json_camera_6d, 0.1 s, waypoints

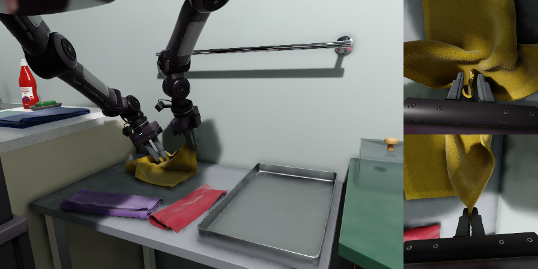R -28 37 986, 23 85 48, 40 -53 75, 3. L -152 78 1092, 50 84 21, -81 37 46, 24. Base. Camera 1104, -4 -97 -25
{"right": {"position": [-0.028, 0.037, 0.986], "rotation": [-0.890, -0.018, 0.456, 0.396, -0.529, 0.751], "gripper": 0.003}, "left": {"position": [-0.152, 0.078, 1.092], "rotation": [-0.310, 0.405, -0.860, -0.807, 0.367, 0.463], "gripper": 0.024}, "base": [0.000, 0.000, 0.000]}

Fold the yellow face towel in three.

{"right": {"position": [-0.028, 0.036, 0.986], "rotation": [-0.890, -0.018, 0.456, 0.396, -0.527, 0.752], "gripper": 0.004}, "left": {"position": [-0.149, 0.085, 1.093], "rotation": [-0.309, 0.405, -0.860, -0.807, 0.366, 0.463], "gripper": 0.024}, "base": [0.000, 0.000, -0.001]}
